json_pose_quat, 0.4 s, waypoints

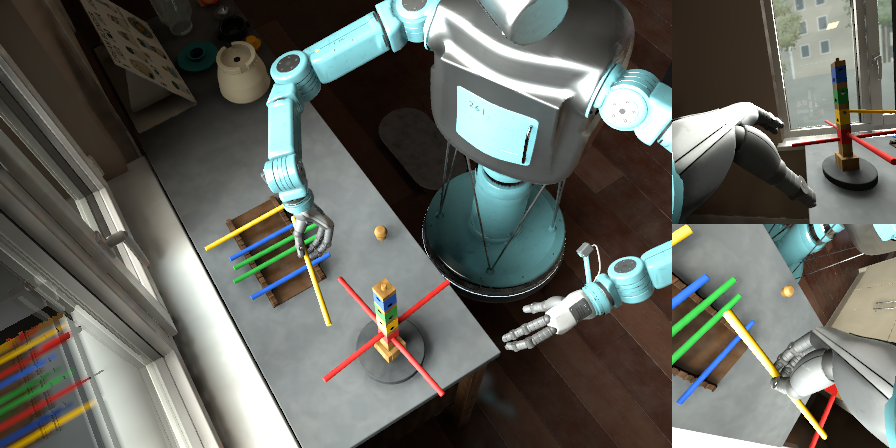R 622 -196 869, 63 2 -78, -65 56 -51, 7, tips 15 36 124, 24 58 125, 7 58 125. L 527 268 895, 40 -64 -65, -87 -4 -49, 96, tips 15 12 123, 21 -106 124, 4 -106 125. Base. Camera 1021 340 2094, -35 -37 -86, -58 80 -11
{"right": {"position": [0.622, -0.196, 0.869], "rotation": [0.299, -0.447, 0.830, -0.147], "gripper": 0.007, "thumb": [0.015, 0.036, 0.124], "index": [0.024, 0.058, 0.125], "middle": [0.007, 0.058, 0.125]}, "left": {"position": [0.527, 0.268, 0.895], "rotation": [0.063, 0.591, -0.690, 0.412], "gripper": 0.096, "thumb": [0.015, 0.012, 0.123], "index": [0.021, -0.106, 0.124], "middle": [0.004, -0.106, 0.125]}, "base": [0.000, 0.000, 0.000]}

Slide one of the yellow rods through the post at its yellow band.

{"right": {"position": [0.605, -0.177, 0.887], "rotation": [0.327, -0.605, 0.706, -0.173], "gripper": 0.000, "thumb": [0.017, 0.050, 0.119], "index": [0.023, 0.053, 0.123], "middle": [0.006, 0.052, 0.123]}, "left": {"position": [0.526, 0.268, 0.894]}, "base": [0.000, 0.001, 0.000]}
